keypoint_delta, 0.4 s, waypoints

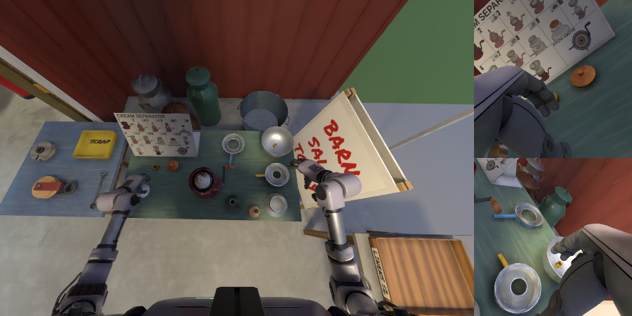R 280 702 184, 0 100 0, -50 0 87, 96, tips 15 -12 123, 26 105 124, 5 106 125, -16 106 122, -40 102 103. L -494 856 172, 1 100 0, 1 0 -100, 45, tips 15 -16 124, 23 -77 125, 5 -77 125, -11 -40 66, -27 -38 59. Base. Head 0 69. Camera 987, 0 93 36, 100 0 0

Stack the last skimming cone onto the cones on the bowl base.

R500500500501500500501500500t500500500i500500500m500500500r500500500l500500500 L412566492513501499481500504t500500500i500500500m500499500r500500500l500500500 B500500500 E499500
